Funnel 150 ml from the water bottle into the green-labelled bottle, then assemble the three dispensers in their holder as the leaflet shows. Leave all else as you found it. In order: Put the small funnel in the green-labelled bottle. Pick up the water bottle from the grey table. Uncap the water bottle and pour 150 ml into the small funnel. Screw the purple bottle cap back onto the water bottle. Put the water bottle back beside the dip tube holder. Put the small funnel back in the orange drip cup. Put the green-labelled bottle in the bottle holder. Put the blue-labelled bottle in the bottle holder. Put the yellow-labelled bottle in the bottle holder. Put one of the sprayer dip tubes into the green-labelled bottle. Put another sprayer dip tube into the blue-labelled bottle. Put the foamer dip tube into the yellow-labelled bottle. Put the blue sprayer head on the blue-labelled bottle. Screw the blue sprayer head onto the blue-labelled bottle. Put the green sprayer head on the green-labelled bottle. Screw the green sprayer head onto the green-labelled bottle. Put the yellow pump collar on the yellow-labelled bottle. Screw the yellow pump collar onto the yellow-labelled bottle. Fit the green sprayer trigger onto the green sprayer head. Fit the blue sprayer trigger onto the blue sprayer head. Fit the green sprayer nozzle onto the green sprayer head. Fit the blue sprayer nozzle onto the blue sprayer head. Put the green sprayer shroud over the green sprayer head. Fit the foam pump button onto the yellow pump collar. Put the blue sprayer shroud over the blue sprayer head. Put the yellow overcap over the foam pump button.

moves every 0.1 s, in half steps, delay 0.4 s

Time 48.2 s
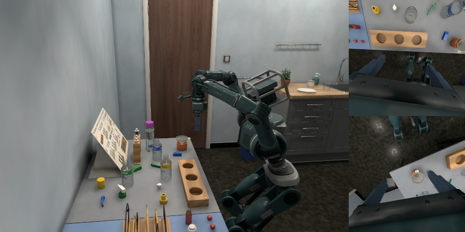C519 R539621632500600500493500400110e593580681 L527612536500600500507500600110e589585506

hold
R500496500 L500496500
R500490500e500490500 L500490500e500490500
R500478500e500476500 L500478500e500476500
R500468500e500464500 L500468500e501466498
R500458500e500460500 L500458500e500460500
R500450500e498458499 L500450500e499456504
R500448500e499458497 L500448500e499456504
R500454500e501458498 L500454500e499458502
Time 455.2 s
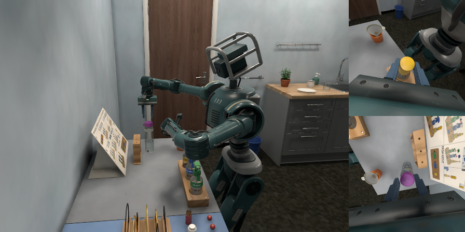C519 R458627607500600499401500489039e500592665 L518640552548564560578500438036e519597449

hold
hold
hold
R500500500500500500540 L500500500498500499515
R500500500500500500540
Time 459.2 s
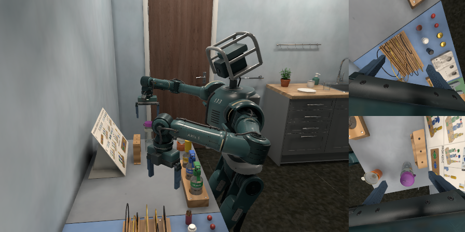C519 R458627607500600499401500489110e500592665 L490627439500600500578500438110e562588426

hold
hold
hold
hold
hold
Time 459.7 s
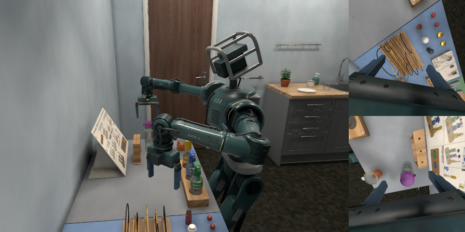C519 R458627607500600500401500489110e500592665 L490627439500600499578500438110e562588426

hold
hold
hold
hold
hold
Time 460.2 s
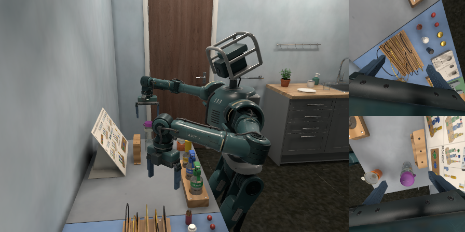C519 R458627607500600499401500489110e500592665 L490627439500600499578500438110e562588426

done
